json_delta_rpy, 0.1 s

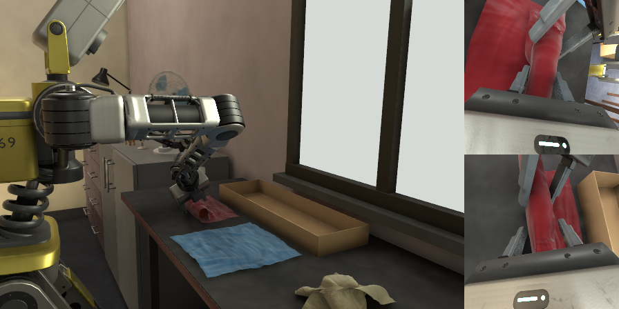R 421 168 36, 36 58 -74, 90 1 44, 65. L 426 229 32, -21 -58 -79, -97 0 26, 47. Base. Camera -2 -935 414, 44 88 -18, 89 -45 1

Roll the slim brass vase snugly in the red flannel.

{"right": {"position": {"x": 2.5, "y": 0.7, "z": 0.1}, "rotation": {"roll": 0.2, "pitch": -1.7, "yaw": 0.1}}, "left": {"position": {"x": 2.8, "y": 0.5, "z": 0.6}, "rotation": {"roll": 0.0, "pitch": 5.1, "yaw": 0.0}, "grip": 0.34}}
